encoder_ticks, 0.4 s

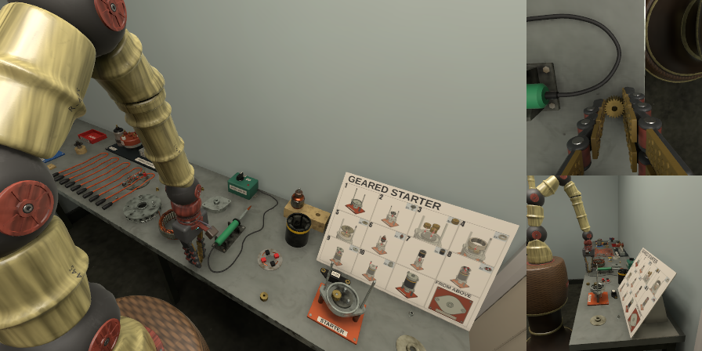R joints -20 5 37 123 0 15 -71, 359 120 22, 0 0 -100, -100 -3 0, 20. Torso joints 198. Base. Camera 40 -297 710, 69 41 -60, 52 -85 2
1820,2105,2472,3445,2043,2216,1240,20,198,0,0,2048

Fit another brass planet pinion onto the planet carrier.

1854,1997,2424,3509,2033,2265,1216,10,199,0,0,2048
